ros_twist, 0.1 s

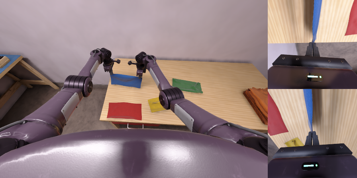R 630 -50 968, 0 0 -100, 99 -17 0, 3. L 676 208 968, 0 0 -100, -99 16 0, 2. Base. Head 0 58. Camera 118 5 1588, 53 0 -85, 0 -100 0

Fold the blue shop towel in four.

right_twist: {linear: {x: 0.016, y: -0.008, z: -0.010}, angular: {x: 0.00, y: 0.00, z: 0.00}}
right_gripper: {position: 0.006}
left_twist: {linear: {x: 0.019, y: -0.008, z: -0.010}, angular: {x: 0.00, y: 0.00, z: 0.00}}
left_gripper: {position: 0.002}
cmd_vel: {linear: {x: 0.009, y: -0.005}, angular: {z: 0.00}}
head: {pan: 0.00, tilt: 0.00}
